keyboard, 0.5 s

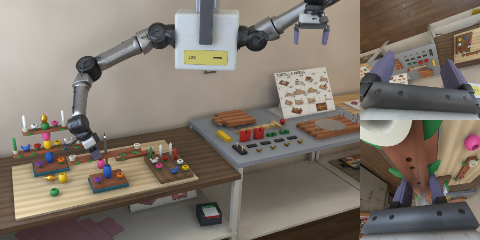R -383 857 1643, 35 92 15, -39 -1 92, 36. L 500 318 1548, 0 100 0, -99 0 11, 94. Base. Camera 1037, 0 39 92, 100 0 0

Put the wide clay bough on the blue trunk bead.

R> f40 z13
